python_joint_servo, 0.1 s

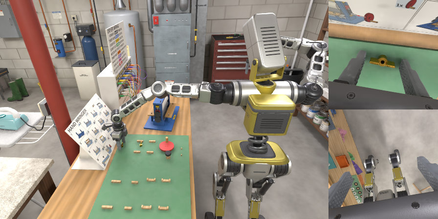R joints 123 27 -94 96 -60 98 -110, 395 -80 361, 0 0 -100, 0 -100 0, 110. L joints 99 77 133 43 46 59 -22, 43 765 26, 0 0 -100, 99 -10 0, 58. Torso joints 421. Base. Camera -899 391 833, 86 9 -50, 8 -100 -4
right.servo_j([2.145, 0.476, -1.647, 1.677, -1.042, 1.703, -1.925])
right.gripper.move(0.110)
left.servo_j([1.731, 1.348, 2.319, 0.748, 0.799, 1.033, -0.392])
left.gripper.move(0.058)
torso.move(0.421)
base.move(0.000, 0.000, 0.000)

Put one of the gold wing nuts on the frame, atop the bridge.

left.servo_j([1.742, 1.337, 2.298, 0.767, 0.813, 1.020, -0.401])
left.gripper.move(0.028)
